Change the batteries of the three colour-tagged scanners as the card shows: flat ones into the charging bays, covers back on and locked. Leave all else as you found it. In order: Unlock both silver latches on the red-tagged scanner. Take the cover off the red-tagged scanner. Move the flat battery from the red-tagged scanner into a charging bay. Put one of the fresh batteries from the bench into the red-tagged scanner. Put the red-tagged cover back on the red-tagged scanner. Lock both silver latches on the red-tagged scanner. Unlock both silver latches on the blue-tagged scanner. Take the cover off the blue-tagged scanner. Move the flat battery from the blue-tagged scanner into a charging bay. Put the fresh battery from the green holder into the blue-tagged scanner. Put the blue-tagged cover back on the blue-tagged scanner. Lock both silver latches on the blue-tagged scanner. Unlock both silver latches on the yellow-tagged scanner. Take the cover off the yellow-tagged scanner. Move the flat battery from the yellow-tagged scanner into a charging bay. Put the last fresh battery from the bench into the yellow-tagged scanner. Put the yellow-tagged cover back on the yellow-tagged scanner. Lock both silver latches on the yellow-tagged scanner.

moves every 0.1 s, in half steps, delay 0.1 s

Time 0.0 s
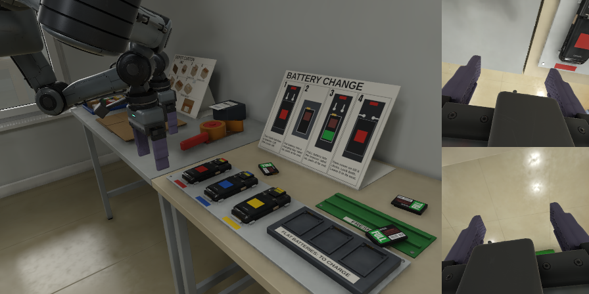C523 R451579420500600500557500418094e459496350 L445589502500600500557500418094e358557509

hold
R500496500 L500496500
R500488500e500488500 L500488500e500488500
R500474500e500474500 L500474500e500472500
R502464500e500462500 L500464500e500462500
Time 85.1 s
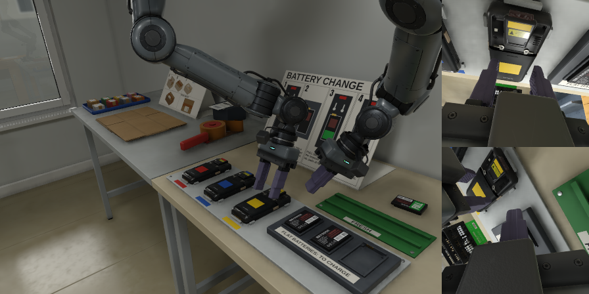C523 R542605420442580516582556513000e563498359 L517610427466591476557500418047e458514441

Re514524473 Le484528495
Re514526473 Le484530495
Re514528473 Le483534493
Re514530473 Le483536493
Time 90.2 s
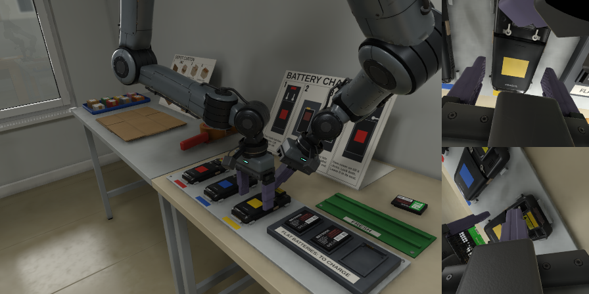C523 R523611438442580516582556513000e559518363 L510613424500600500557500418081e437530469

L500500500
hold
hold
L502500502
hold
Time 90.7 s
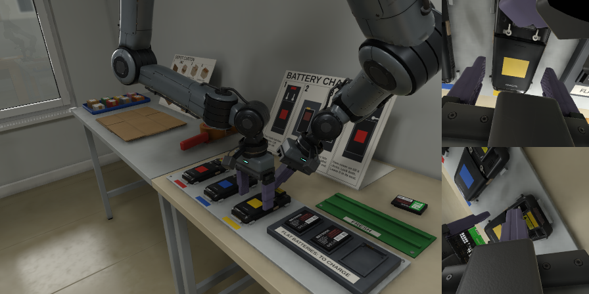C523 R523611438442580516582556513000e559518363 L510613424500600500557500418081e437530469

hold
hold
R500502500 L500502500
R500504500 L500506500
R500508500 L498512500
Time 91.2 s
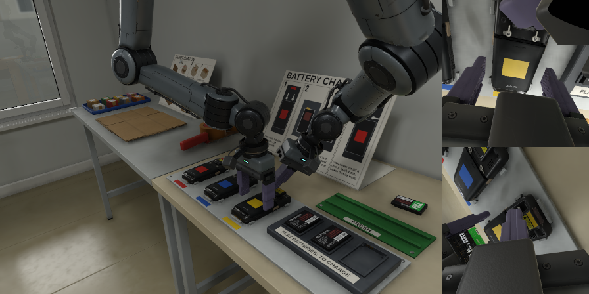C523 R523611438442580516582556513000e558518363 L510614424500600500557500418081e437530469

R500512500 L498518498
R500512500 L498516498
L500508500
R500508500
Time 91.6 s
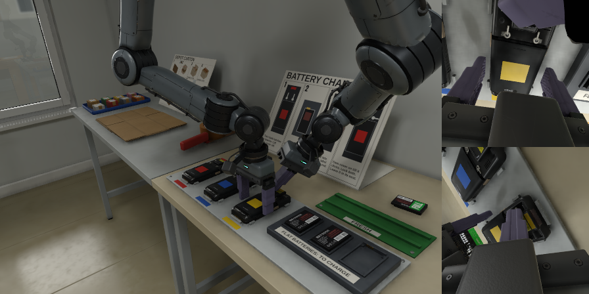C523 R523612438442580516581557513000e558518364 L510617424500600500557500418081e438530468

hold
L500500500500500500475
hold
hold
hold
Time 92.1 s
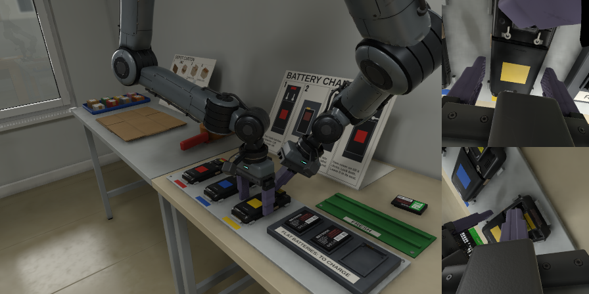C523 R523612438442580516581557513000e558518365 L510617424500600500557500418080e438530468

hold
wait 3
L500498500
L500496500
L500490500
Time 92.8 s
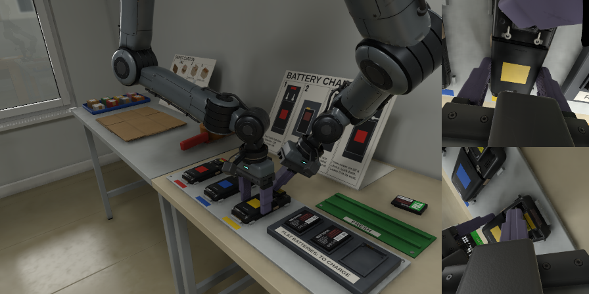C523 R523612438442580516581557513000e558518365 L510617424500600500557500418066e438530468

L498486500
L498486502
L498484502
R500506500 L495484507
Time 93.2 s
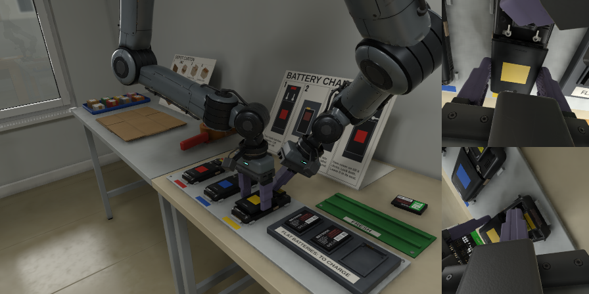C523 R523612438442580516581557513000e558518365 L510614424500600500557500418066e437530469

R498502500 L490482517
R496494498500506496500 L476484540
R494486497497514492500 L461488562
R485482489492532483500 L451492577
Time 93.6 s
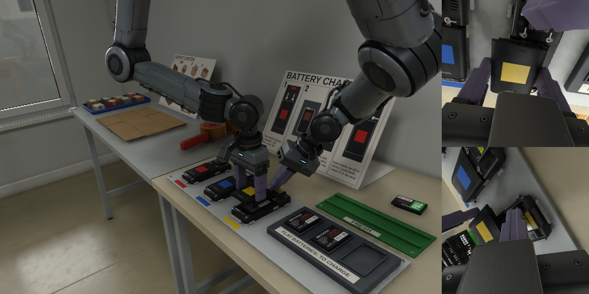C523 R523612437444581518583555510000e558518363 L506610430500600500557500418066e433528471

R480484484487550473540 L449496583
R476492474481562468540 L451500579
R473498472475566468540e461526449 L458500570e447470495
R471504471471568471540e452528478 L473500551e466480499
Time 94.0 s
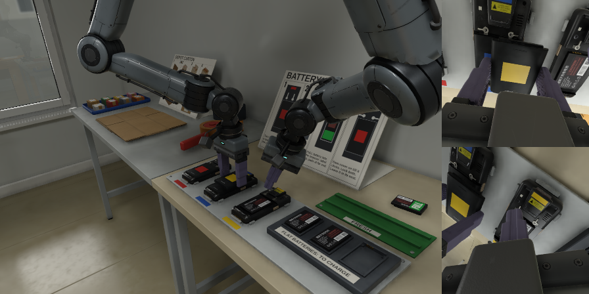C523 R518609433470593523588536470000e554523347 L496610448500600499557500418066e417520470

R473506470469566473540 L485500530502500500500e482490496
R471506467468562477540 Le492496497
R473504470468552483536 L498500502
R482504480477534490500
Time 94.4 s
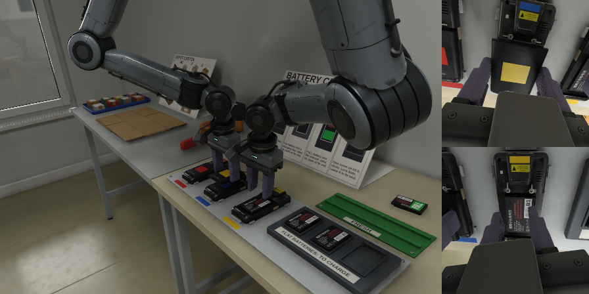C523 R512610426496600508567509426044e541529345 L493610453500600500557500418066e412518470

R489502489488518495500
R497502492494508499500
hold
hold
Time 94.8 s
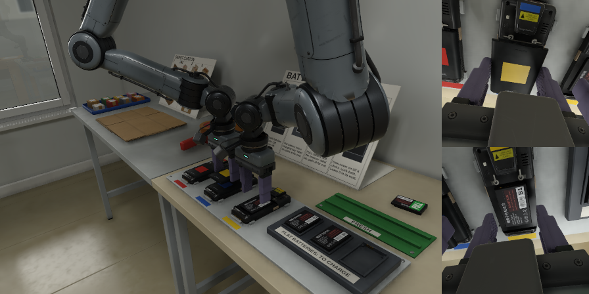C523 R510610424500600500557500418058e531532346 L493609453500600500557500418066e412518470

hold
R500504502
R500508502
R500516502
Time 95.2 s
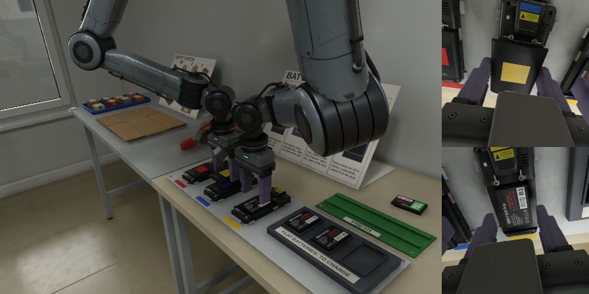C523 R510611424500600500557500418058e531532347 L493610453500600500557500418066e412518470

R500522500500498500500
R502526500
R502526502500498500500
R500518502
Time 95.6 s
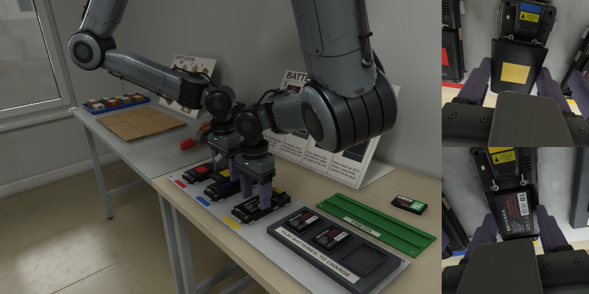C523 R511616424500600500558500418058e534531348 L493610453500600500557500418066e412518470

R500508500
hold
hold
R500500500500500500477
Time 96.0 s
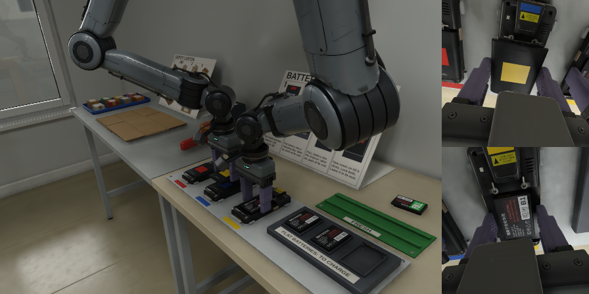C523 R511617424500600500558500419058e535531349 L493610453500600500557500418066e412518470

hold
hold
hold
hold
hold
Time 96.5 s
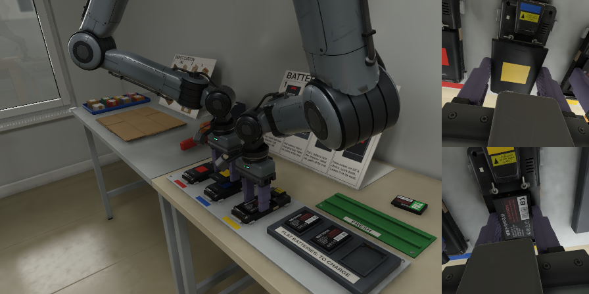C523 R510617425500600500558500419045e535531349 L493610453500600500557500418066e412518470

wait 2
R500498500
R500494500
R500482500
R502472500
R507468491e493500487
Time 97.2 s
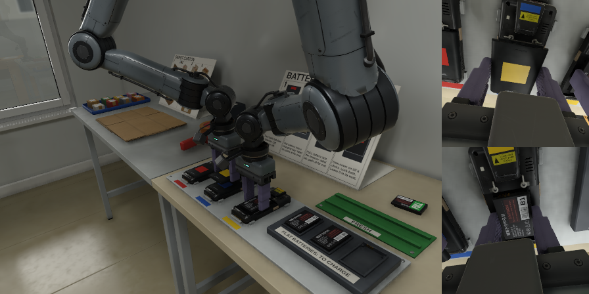C523 R511615425500600500558500419045e534531348 L493610453500600500557500418066e412518470

R514470481e496500476
R536480455
R554490427
R570496407
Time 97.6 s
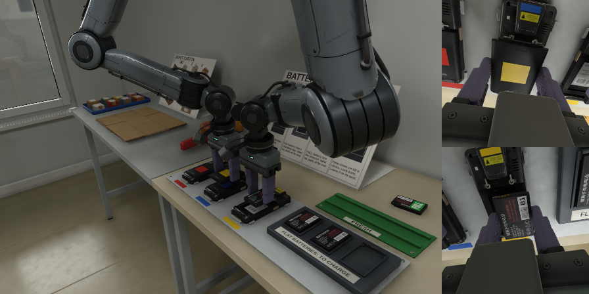C523 R514609420500600500558500419045e533531342 L493610454500600500557500418066e412517470

R577500403e550468407
R577500401e554458407
R577500399500502500500e548452407
R577500399e542444410
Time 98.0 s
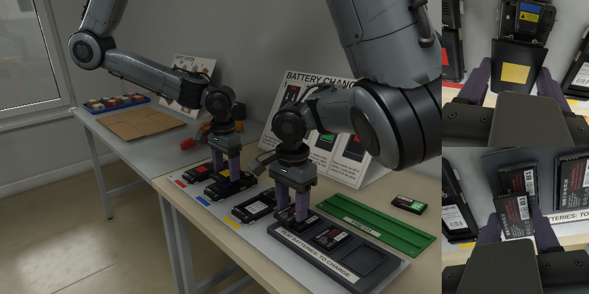C523 R532609396500600500558500419045e544522317 L493609453500600500557500418066e412518470

R577500399
R572502407
R563502420
R543502446
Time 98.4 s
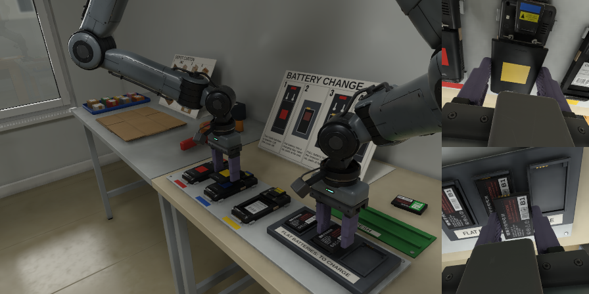C523 R548609374500600500557500418045e550510300 L493610453500600500557500418066e412517470

R522502472
R507502489
hold
hold
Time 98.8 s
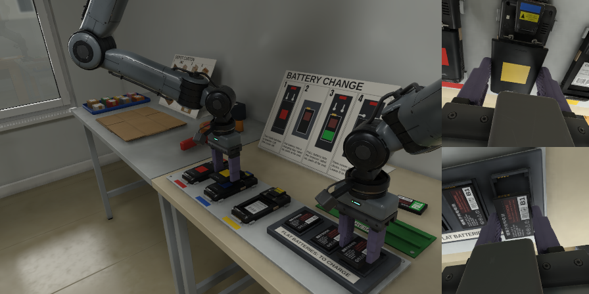C523 R553609368500600500557500418045e551507298 L493610453500600500557500418066e412517470

hold
hold
hold
R509500505501500492500
R515502509503500484500
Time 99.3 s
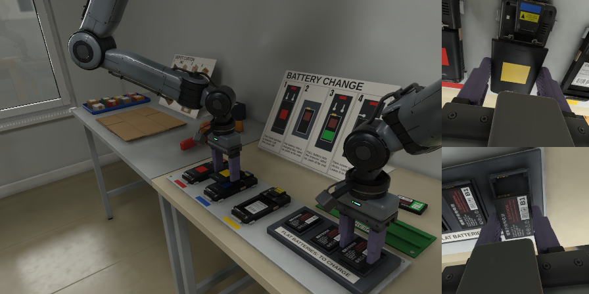C523 R553609368501600500557500418045e551507298 L493610453500600500557500418066e412517470

R515508511502500482500
R515512511502500482500
R511514507503500488500
R504512502
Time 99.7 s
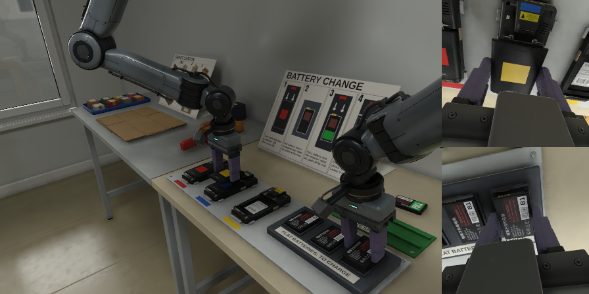C523 R557612371514599502557493418045e550507297 L493610453500600500557500418066e412517470

R502508500
R498504502
R496502502
R494502501
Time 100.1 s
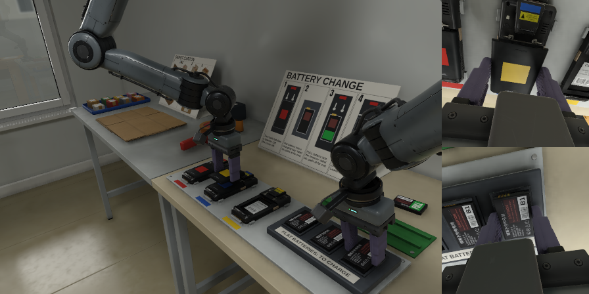C523 R557613371515599502557493418045e549507297 L493610453500600500557500418066e412517470

R496504500499500508500
R500506500497500516500
R502508500498500518500
R502508500497500516500
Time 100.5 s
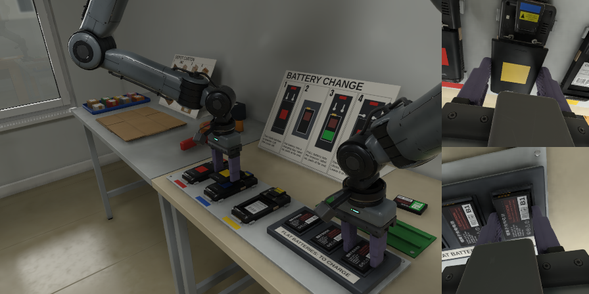C523 R556614371505600501557498418045e550509300 L493610453500600500557500418066e412517470

R502506500497500510500
R502506500498500504500
hold
R500504498
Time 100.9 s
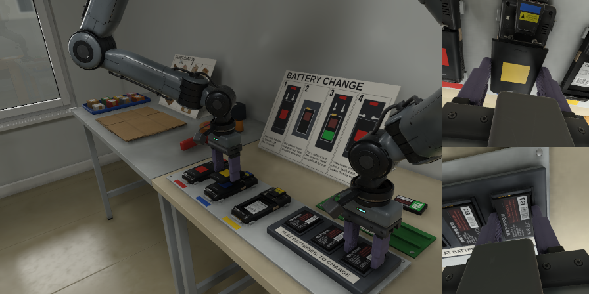C523 R556615371500600500557500418045e550510302 L493610453500600500557500418066e412517470

hold
hold
R500504498500500500510
R500502498500500500512
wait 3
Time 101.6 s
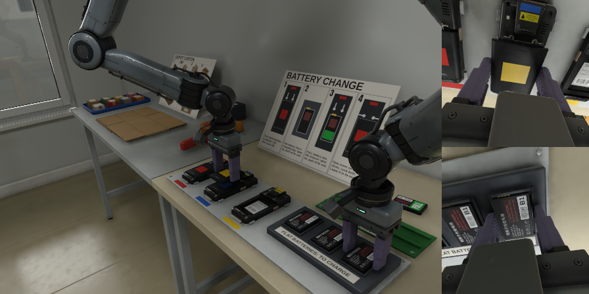C523 R556615370500600500557500418057e550510302 L493610453500600500557500418066e412517470

hold
R500498502
R500494502
R500486500
R502480500
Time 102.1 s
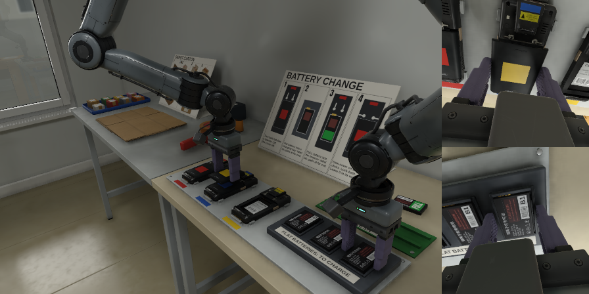C523 R556614371500600500557500418057e550510301 L493610453500600500557500418066e412517470

R507476505500494500500e514492501
R515478515500486500507
R533484533500468500500
R551492550500450500500 L500500500
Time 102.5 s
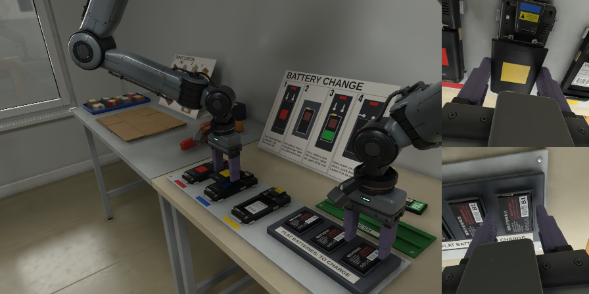C523 R560609374500600500568500426057e554509304 L493610453500600500557500418066e412518470

R564496564500436500500
R573498570500430500500
R573500572500428500500
R573500570500426500500
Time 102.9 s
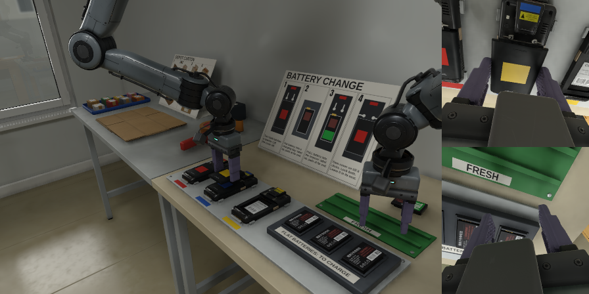C523 R573609387500600500593500463064e562511315 L493610453500600500557500418066e412518470

R573500570500426500500
R575498571500428500500
R573500572500428498500
R571500570500428498500
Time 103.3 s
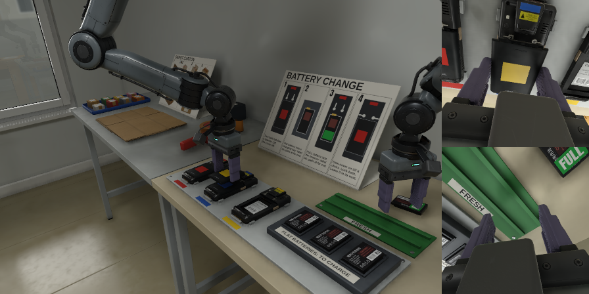C523 R590609402499600500598500518064e572508334 L493610453500600500557500418066e412518470

R566504564500432500500
R559504557500442500500
R540506539500460498500
R522506520500478498500
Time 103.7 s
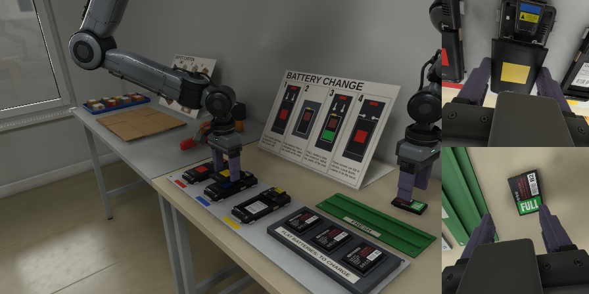C523 R604610415500600500580500561064e577503355 L493610453500600500557500418066e412518470

R509506505
hold
R500502500500500500500
hold
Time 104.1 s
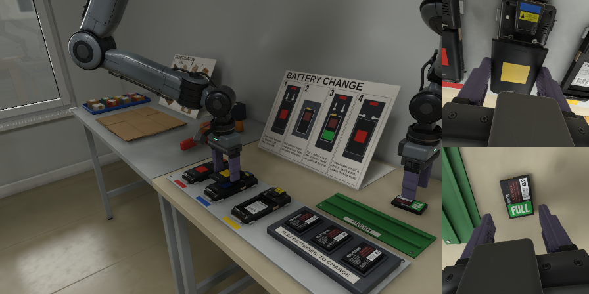C523 R605611417500600500576500565064e577502361 L493610453500600500557500418066e412518470

hold
hold
R500504504
R499510510500498500500
R497522514
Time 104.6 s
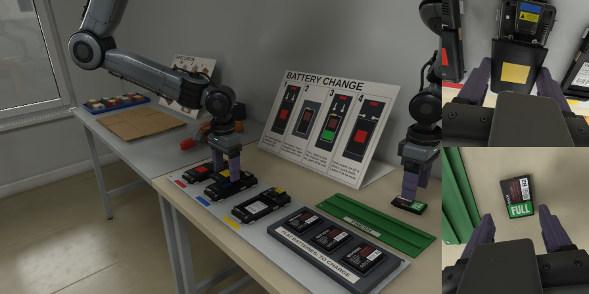C523 R605611417500600500575500566064e576502363 L493610453500600500557500418066e412518470

R499534512500498500500
R499538506
R500536502
R502526500
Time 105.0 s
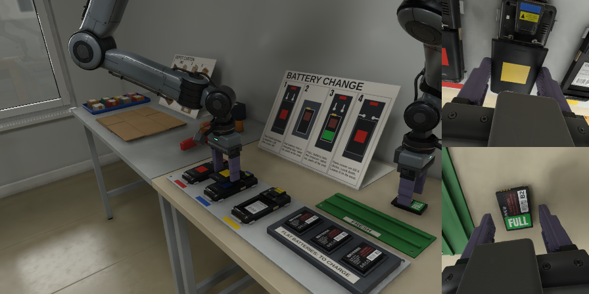C523 R605618420500600500575500567064e573504370 L493610453500600500557500418066e412518470

R500514500
R500506500
hold
hold
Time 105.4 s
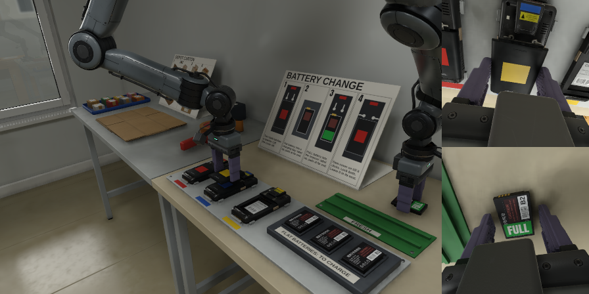C523 R605621419500600500575500567064e570505374 L493610453500600500557500418066e412518470

R500500500500500500471
hold
hold
hold
hold
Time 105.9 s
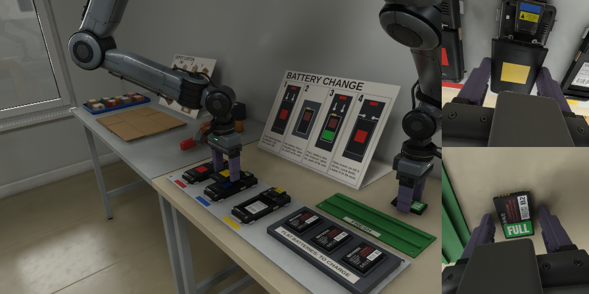C523 R605622420500600500575500567056e570505375 L493610453500600500557500418066e412518470

hold
hold
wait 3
R500496500
R500488500
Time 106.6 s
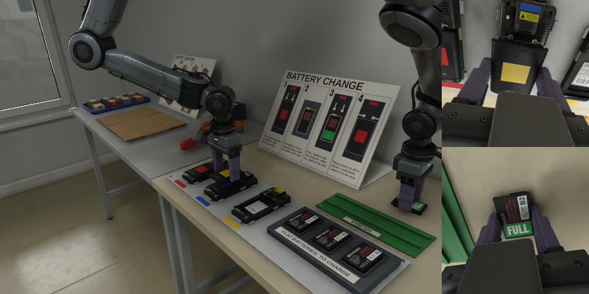C523 R605621420500600500575500567045e570505374 L493610453500600500557500418066e412518470

R500474500
R500460500
R492452501500504500500
R478454502500512500500e524490452
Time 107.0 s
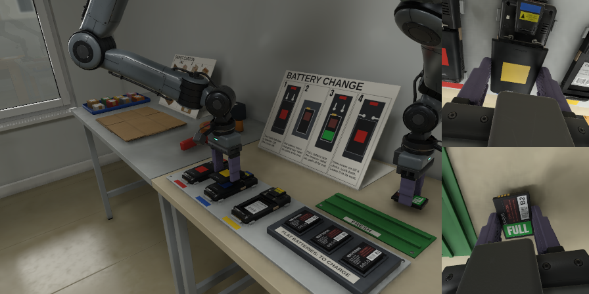C523 R605615420500600500575500566045e575503365 L493610453500600500557500418066e412518470

R446470503500528500500e508506453
R414484506500544500500e488524453
R390494506500556502500e472538458
R382500507500562502500e463544467
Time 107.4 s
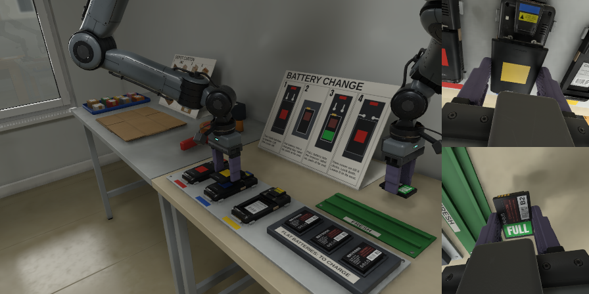C523 R594609420501600500587499550045e575505357 L493610453500600500557500418066e412518470

R382502507500564500500
R380500509500564500500
R380500509500564500500
R380500507500564500500
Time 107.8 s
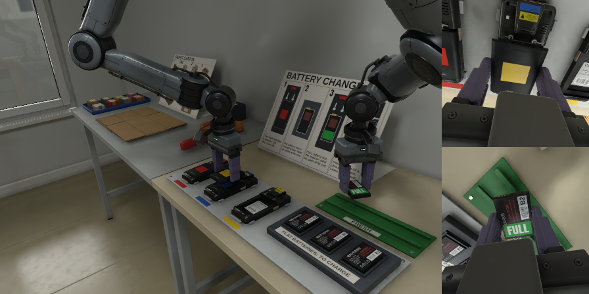C523 R565609423500600500600500498045e562518350 L493610453500600500557500418066e412518470

R380500507500564502500
R380502509500562502500
R380502509500562500500
R382502507500562500500
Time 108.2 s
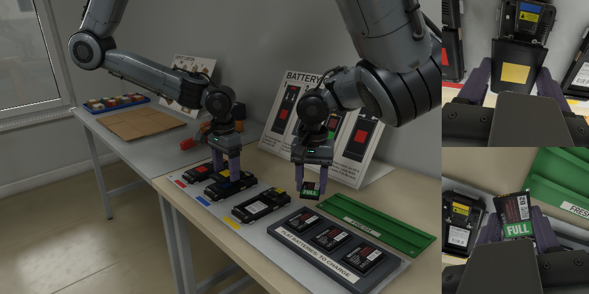C523 R542609424500600500591500458045e550525349 L493610453500600500557500418066e412518470

R390504506500558500500
R404508505500552500500e443518495
R434508504500536500500
R468506503500518500500
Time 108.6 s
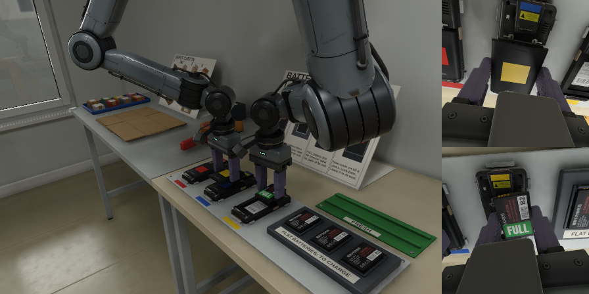C523 R515610426500600500561500421045e532532348 L492610453500600500557500418066e412518470

R488504501
hold
R500502500500500500500
hold
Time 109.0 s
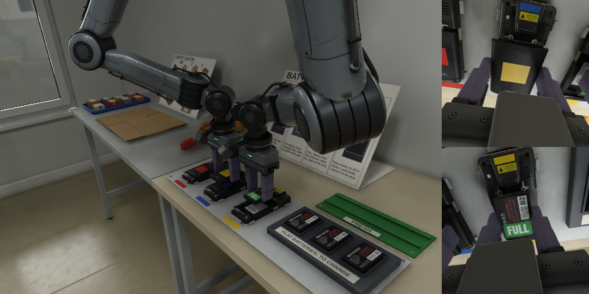C523 R513611426500600500557500418045e531532348 L493610453500600500557500418066e412518470

hold
hold
R496500496499500494500
R491504493499500488500
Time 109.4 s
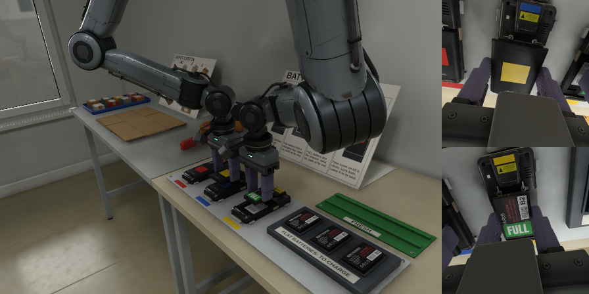C523 R513611426502600499557499418045e531532348 L493610453500600500557500418066e412518470

R489508491499498486500
R491512491499498488500
R495516492499500492500
R498516496
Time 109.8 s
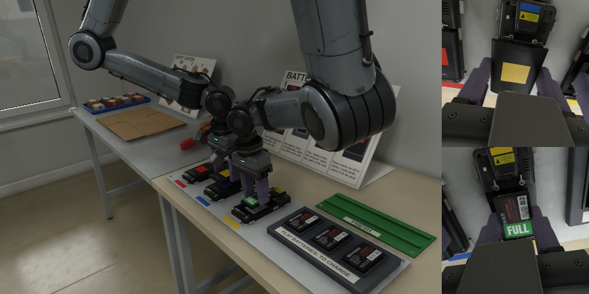C523 R511614424510599498557493418045e534531350 L493610453500600500557500418066e412518470

R500510500
R498504502
R496502500
R494502501
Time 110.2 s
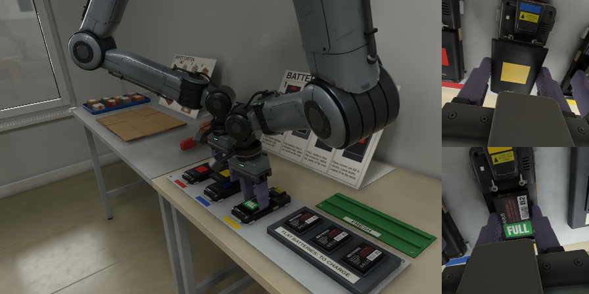C523 R510615424511599498557493418045e535531350 L493610453500600500557500418066e412518470

R496502500501500506500
R500504500501500512500
R502508498501500514500
R500508498501500512500
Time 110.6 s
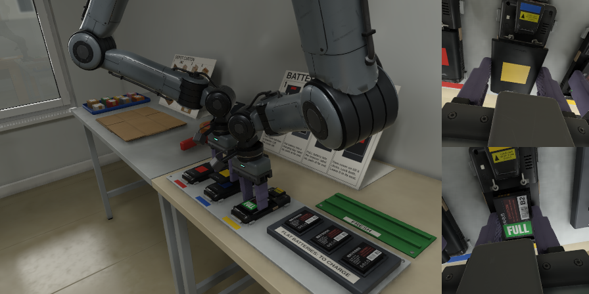C523 R510617424504600499557497418045e534531349 L493610453500600500557500418066e412518470

R500506500501500508500
R500504498
hold
hold
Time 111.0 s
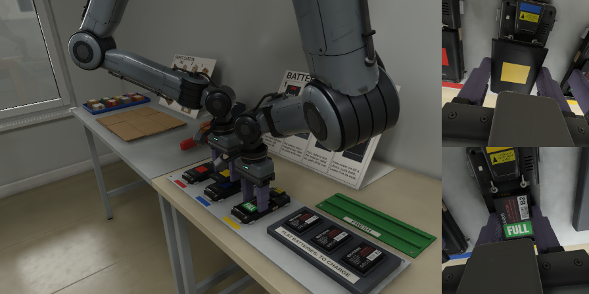C523 R510617424500600500557500418045e534531348 L493610453500600500557500418066e412518470

R500502498498500500510
R500500498498500500512
hold
hold
hold
